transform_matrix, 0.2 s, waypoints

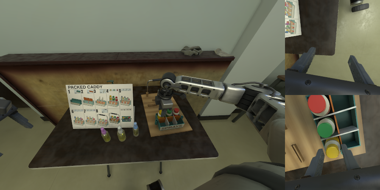R 415 -247 92, 0 0 -100, -98 22 0, 40. L 370 301 241, 0 0 -100, -90 44 0, 75. Base. Head -19 41. Camera 120 -27 528, 71 -25 -66, -33 -95 0
right matrix: -0.217 -0.976 0.004 0.415 -0.976 0.217 0.001 -0.247 -0.002 -0.003 -1.000 0.092; gripper: 0.040
left matrix: -0.439 -0.898 -0.004 0.370 -0.898 0.439 0.001 0.301 0.001 0.004 -1.000 0.241; gripper: 0.075
base: 0.000 0.000 0.000
head: -0.332 0.721

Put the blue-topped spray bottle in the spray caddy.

stay
